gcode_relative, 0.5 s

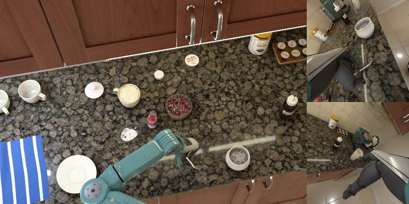R 463 1 286, 0 0 -100, 100 0 0, 96, tips 15 -12 123, 21 106 124, 4 106 125. L 340 404 35, -19 0 -98, -94 28 18, 9, tips 18 -30 106, 18 -64 108, 6 -43 74. Camera -174 126 1579, 37 29 -88, 57 -82 -4

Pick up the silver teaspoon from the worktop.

T1 G91 G1 X0.0 Y-0.1 Z0.0
T2 G91 G1 X10.2 Y1.5 Z-2.0 A1.9 B-0.8 C0.5 S8.7
